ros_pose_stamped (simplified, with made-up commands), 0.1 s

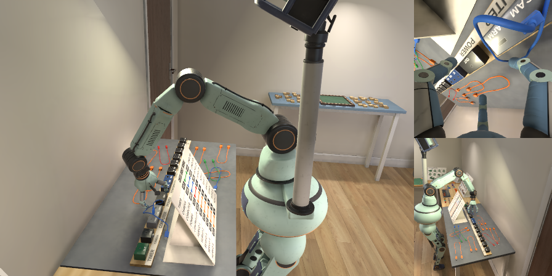R 485 -24 68, -13 -44 -89, 95 21 -24, 104, tips 0 -60 147, 52 30 147, -52 29 147. Base. Camera 180 1069 843, 7 -91 -41, -100 -9 4
pose: {position: {x: 0.4851, y: -0.0238, z: 0.0684}, orientation: {x: 0.591, y: 0.772, z: -0.217, w: 0.085}}
gripper: {position: 0.1036}
thumb: {thumb_x: 0.0000, thumb_y: -0.0602, thumb_z: 0.1469}
index: {index_x: 0.0515, index_y: 0.0297, index_z: 0.1466}
middle: {middle_x: -0.0519, middle_y: 0.0294, middle_z: 0.1469}
base: {forward: 0.0000, left: 0.0000, turn_left: 0.000}

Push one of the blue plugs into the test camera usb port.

pose: {position: {x: 0.4843, y: -0.0244, z: 0.0524}, orientation: {x: 0.591, y: 0.772, z: -0.216, w: 0.085}}
gripper: {position: 0.1037}
index: {index_x: 0.0514, index_y: 0.0302, index_z: 0.1465}
middle: {middle_x: -0.0520, middle_y: 0.0300, middle_z: 0.1467}
base: {forward: -0.0001, left: 0.0000, turn_left: 0.000}
